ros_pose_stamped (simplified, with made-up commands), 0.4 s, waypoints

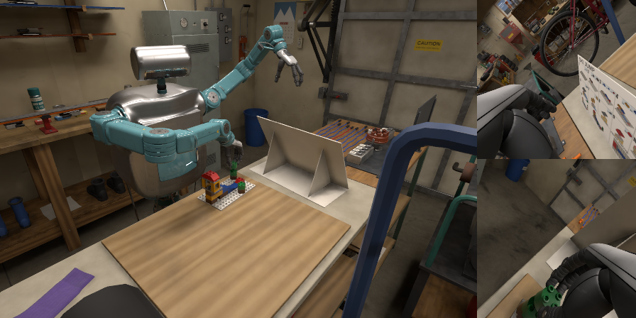R 309 168 97, 0 0 -100, -8 100 0, 24, tips 15 27 124, 24 66 125, 6 65 125. L 347 478 408, 0 0 -100, -100 0 0, 96, tips 15 12 123, 21 -106 124, 4 -106 125. Base. Camera 1058 -605 657, -61 65 -45, 73 68 1
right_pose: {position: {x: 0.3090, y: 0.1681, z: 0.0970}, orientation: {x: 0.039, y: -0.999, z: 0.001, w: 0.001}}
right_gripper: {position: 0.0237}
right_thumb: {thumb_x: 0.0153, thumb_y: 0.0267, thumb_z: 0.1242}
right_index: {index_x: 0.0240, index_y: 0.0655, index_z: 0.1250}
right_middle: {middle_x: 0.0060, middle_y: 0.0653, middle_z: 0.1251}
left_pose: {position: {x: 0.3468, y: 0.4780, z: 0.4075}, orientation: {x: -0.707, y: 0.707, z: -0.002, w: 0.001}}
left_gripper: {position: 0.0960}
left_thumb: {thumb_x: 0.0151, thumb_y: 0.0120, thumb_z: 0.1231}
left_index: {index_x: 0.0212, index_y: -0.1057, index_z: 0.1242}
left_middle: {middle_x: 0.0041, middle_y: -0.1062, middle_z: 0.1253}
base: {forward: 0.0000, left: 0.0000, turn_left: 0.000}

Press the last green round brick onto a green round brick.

right_pose: {position: {x: 0.3096, y: 0.1672, z: 0.0912}, orientation: {x: 0.046, y: -0.999, z: -0.004, w: 0.000}}
right_gripper: {position: 0.0088}
right_thumb: {thumb_x: 0.0173, thumb_y: 0.0512, thumb_z: 0.1161}
right_index: {index_x: 0.0222, index_y: 0.0539, index_z: 0.1219}
right_middle: {middle_x: 0.0055, middle_y: 0.0531, middle_z: 0.1202}
left_pose: {position: {x: 0.3471, y: 0.4781, z: 0.4071}, orientation: {x: -0.707, y: 0.707, z: -0.002, w: 0.001}}
base: {forward: 0.0002, left: -0.0002, turn_left: 0.000}
